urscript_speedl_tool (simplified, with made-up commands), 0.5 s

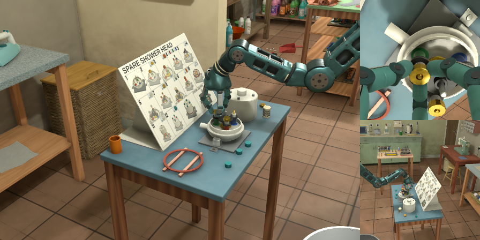R 116 661 1264, 0 100 0, 92 0 -39, 18, tips 0 -18 152, 15 9 151, -15 8 152. Base. Camera 766, -1 48 88, 100 2 0

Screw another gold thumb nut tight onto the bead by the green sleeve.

speedl(in_tool([-0.001, 0.000, -0.001, 0.00, 0.00, 0.70]), a=5)
rq_move(252)
set_thumb([0.000, 0.024, -0.018])
set_index([-0.029, -0.017, -0.027])
set_middle([0.029, -0.017, -0.028])
set_base([0.000, 0.000, 0.000])
